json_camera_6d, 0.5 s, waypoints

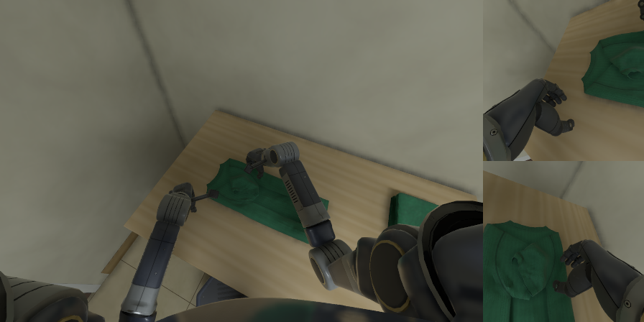R 54 40 774, 0 63 78, -49 -68 55, 43, tips 15 18 124, 21 76 125, 4 76 125, -13 77 122, -28 78 109. L -180 152 707, 5 59 81, 34 75 -56, 44, tips 15 -18 125, 21 -76 125, 4 -76 125, -13 -76 122, -28 -79 109. Base. Camera 1547, 0 -55 -83
{"right": {"position": [0.054, 0.040, 0.774], "rotation": [-0.874, 0.376, -0.306, -0.485, -0.678, 0.552], "gripper": 0.043, "thumb": [0.015, 0.018, 0.124], "index": [0.021, 0.076, 0.125], "middle": [0.004, 0.076, 0.125], "ring": [-0.013, 0.077, 0.122], "little": [-0.028, 0.078, 0.109]}, "left": {"position": [-0.180, 0.152, 0.707], "rotation": [0.939, -0.303, 0.163, 0.341, 0.752, -0.564], "gripper": 0.044, "thumb": [0.015, -0.018, 0.125], "index": [0.021, -0.076, 0.125], "middle": [0.004, -0.076, 0.125], "ring": [-0.013, -0.076, 0.122], "little": [-0.028, -0.079, 0.109]}, "base": [0.000, 0.000, 0.000]}

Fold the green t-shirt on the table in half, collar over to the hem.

{"right": {"position": [-0.034, -0.010, 0.834], "rotation": [-0.441, 0.687, -0.577, -0.897, -0.360, 0.256], "gripper": 0.043, "thumb": [0.015, 0.018, 0.124], "index": [0.021, 0.076, 0.125], "middle": [0.004, 0.075, 0.125], "ring": [-0.013, 0.076, 0.122], "little": [-0.028, 0.079, 0.109]}, "left": {"position": [-0.119, 0.111, 0.753], "rotation": [0.754, -0.593, 0.284, 0.653, 0.628, -0.423], "gripper": 0.044, "thumb": [0.015, -0.018, 0.124], "index": [0.021, -0.076, 0.125], "middle": [0.003, -0.076, 0.125], "ring": [-0.013, -0.076, 0.122], "little": [-0.028, -0.079, 0.109]}, "base": [0.000, 0.000, 0.000]}
